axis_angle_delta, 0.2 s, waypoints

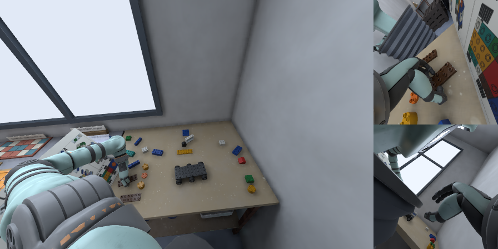R 197 -101 157, 29 82 -50, 17 47 87, 35, tips 13 16 104, 18 63 106, 4 64 105. L 132 530 -1, 0 -1 -100, 43 90 -1, 22, tips 13 -15 90, 14 -64 92, 5 -37 62. Base. Head 40 35. Camera 102 58 623, 58 53 -63, 64 -77 -5

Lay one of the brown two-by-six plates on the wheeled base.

right position: 0.0 0.0 0.0; gripper: 3.5; thumb: 0.0 0.0 0.0; index: 0.0 0.0 0.0
left position: 0.0 0.0 0.0; rotation: 0.88 -0.21 0.42 0.1; gripper: 2.1; thumb: 0.0 -0.2 0.1; index: 0.0 0.3 0.0; middle: 0.0 0.0 -0.1
base: 0.0 0.0 0.0
